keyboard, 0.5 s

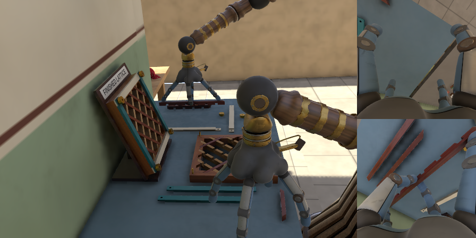R 6 643 1596, 0 100 0, -14 0 -99, 6, tips 0 -11 178, 136 1 166, 0 15 179, -141 1 162. L 136 543 642, 0 100 0, 89 0 -46, 195, tips 0 110 179, 110 0 179, 0 -110 179, -110 0 179. Base. Camera 713, -4 42 91, 100 9 0

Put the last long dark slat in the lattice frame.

R> d47 r18 s99 q10 x6
